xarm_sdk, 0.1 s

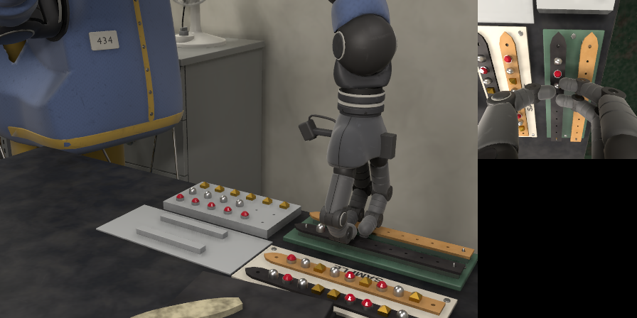R 904 -156 28, 0 0 -100, -14 99 0, 2, tips 0 -14 159, 15 12 161, -15 8 159. Base. Camera 1312 -801 396, -66 68 -32, 72 70 0
arm.set_servo_cartesian([903.6, -155.6, 27.8, -179.8, 0.2, -171.7])
arm.set_gripper_position(12)
arm.move_thumb(0.0, -14.4, 158.7)
arm.move_index(15.2, 11.9, 161.1)
arm.move_middle(-15.2, 8.4, 159.1)
base.move(0.0, 0.0, 0.0)

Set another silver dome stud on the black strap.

arm.set_servo_cartesian([903.9, -155.7, 27.3, -179.8, 0.2, -171.7])
arm.set_gripper_position(2)
arm.move_thumb(0.0, -13.9, 158.3)
arm.move_index(15.2, 9.9, 160.6)
arm.move_middle(-15.2, 8.7, 159.2)
